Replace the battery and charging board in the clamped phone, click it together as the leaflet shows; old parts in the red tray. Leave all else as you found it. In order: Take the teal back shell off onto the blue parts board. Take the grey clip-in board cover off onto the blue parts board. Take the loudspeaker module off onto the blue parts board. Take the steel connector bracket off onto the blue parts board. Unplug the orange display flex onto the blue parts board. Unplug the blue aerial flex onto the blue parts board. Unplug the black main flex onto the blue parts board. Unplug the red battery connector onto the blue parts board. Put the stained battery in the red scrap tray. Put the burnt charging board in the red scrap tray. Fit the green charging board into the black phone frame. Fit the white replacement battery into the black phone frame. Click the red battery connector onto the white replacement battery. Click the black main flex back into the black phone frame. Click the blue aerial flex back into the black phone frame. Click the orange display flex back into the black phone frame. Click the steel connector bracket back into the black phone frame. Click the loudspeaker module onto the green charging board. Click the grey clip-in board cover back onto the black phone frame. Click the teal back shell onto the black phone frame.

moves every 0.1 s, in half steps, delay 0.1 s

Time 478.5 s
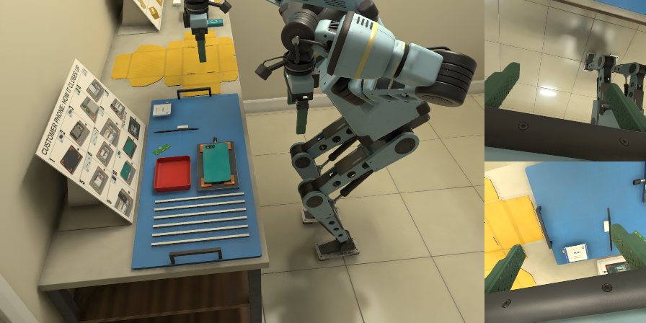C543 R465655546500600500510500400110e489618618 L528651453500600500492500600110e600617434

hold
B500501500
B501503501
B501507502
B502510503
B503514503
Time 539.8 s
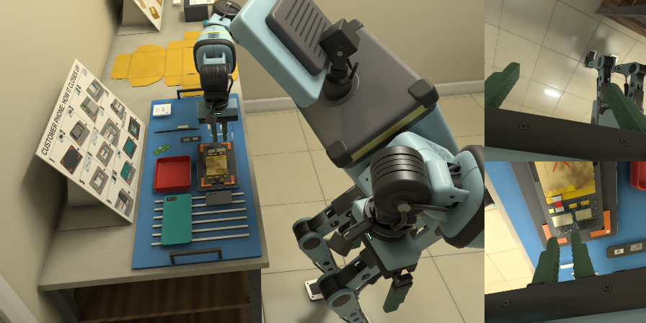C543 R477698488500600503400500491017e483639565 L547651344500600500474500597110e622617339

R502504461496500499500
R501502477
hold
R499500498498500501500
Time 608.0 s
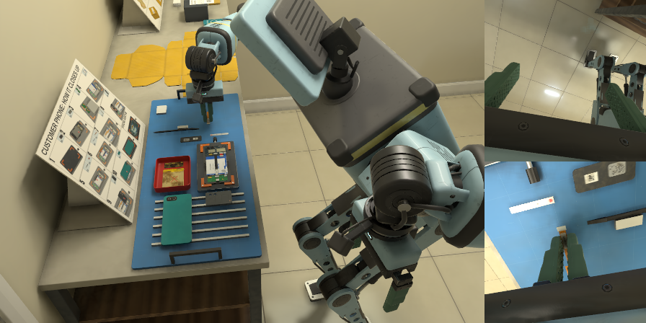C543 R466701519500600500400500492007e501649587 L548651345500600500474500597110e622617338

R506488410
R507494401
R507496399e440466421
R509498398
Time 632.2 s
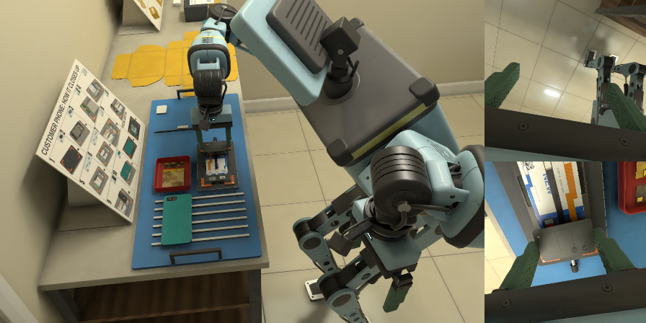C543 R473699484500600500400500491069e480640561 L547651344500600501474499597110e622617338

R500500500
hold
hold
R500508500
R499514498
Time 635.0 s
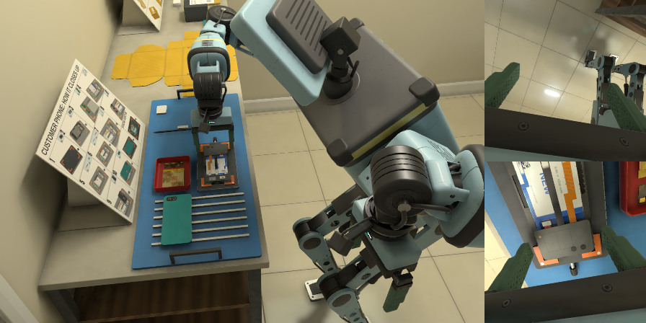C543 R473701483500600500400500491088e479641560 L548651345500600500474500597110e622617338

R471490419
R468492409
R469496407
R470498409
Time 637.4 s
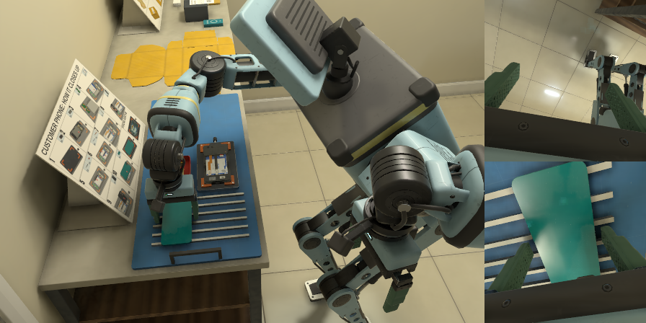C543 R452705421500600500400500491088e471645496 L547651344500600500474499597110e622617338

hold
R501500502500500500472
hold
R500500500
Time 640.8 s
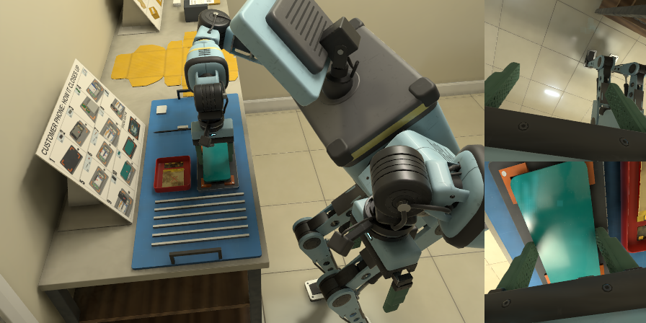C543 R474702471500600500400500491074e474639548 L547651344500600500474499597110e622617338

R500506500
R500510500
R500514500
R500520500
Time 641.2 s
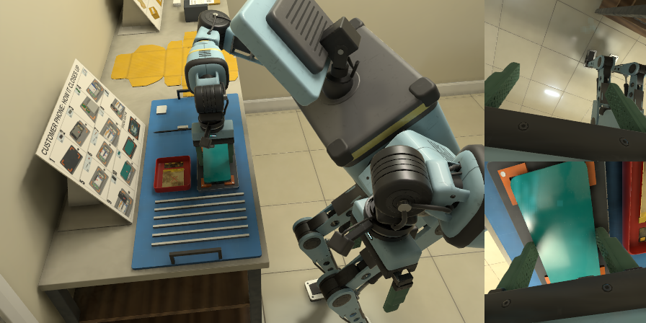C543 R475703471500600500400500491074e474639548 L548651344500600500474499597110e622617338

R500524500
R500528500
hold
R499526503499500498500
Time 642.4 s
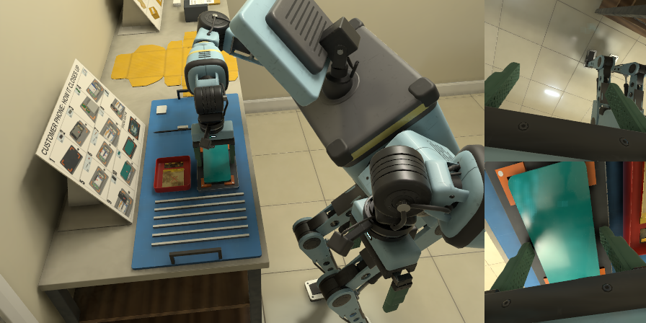C543 R474704471500600500400500491084e474640548 L547651344500600500474499597110e622617338

R500490500
R500476500500500500526
R501462502
R501454504e510472505
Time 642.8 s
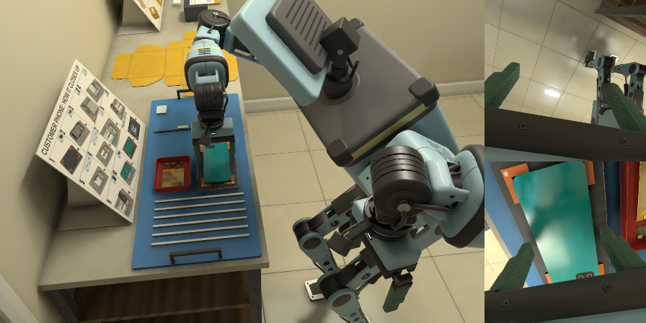C543 R475700471500600500400500491092e474639548 L547651344500600500474499597110e622617338

R504440511
R507428521
R513430534
R518440542
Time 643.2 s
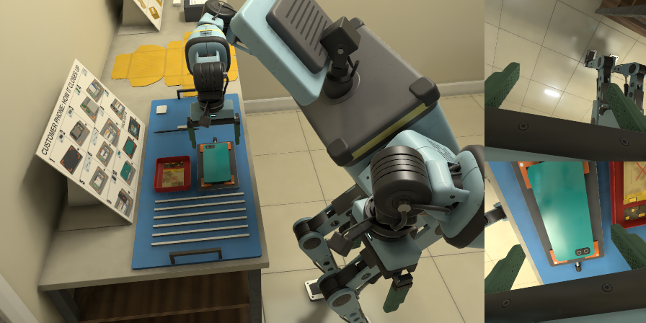C543 R476686474500600500400500491110e477633551 L547651344500600500474499597110e622617338

R521456544
R519472540
R513486532
R509494522
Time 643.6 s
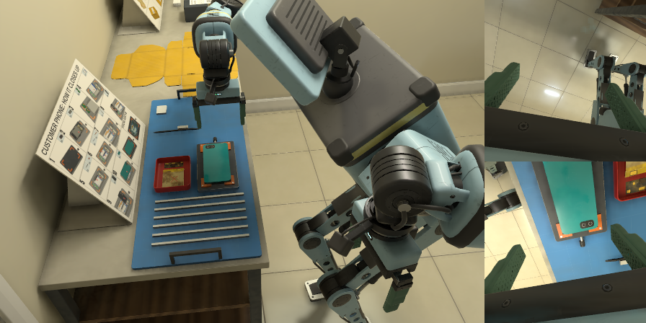C543 R480678484499600500400499491110e483630560 L548651344500600501474499597110e622617338

hold
R501500504
hold
hold
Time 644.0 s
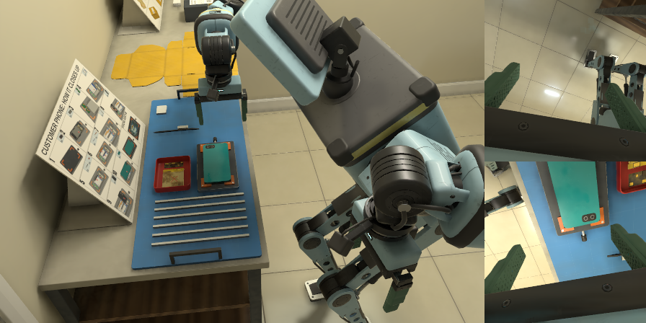C543 R481677486500600500400500491110e484631562 L547651344500600500474499597110e622617338

hold
hold
hold
hold
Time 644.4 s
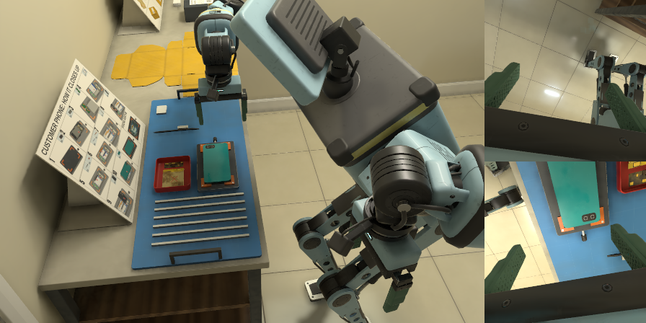C543 R481677486500600500400500491110e484631563 L547651344500600500474499597110e622617338

hold
hold
hold
hold
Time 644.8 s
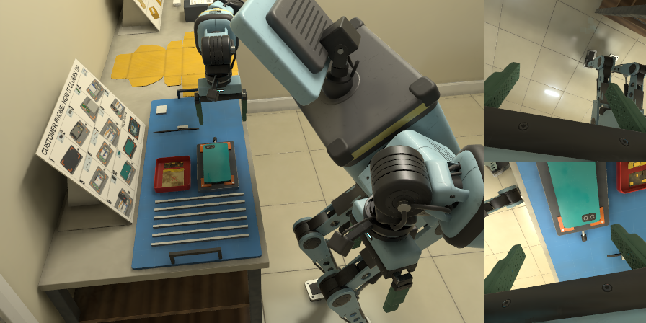C543 R481677486500600500400500491110e484631563 L547651344500600500474499597110e622617338

done
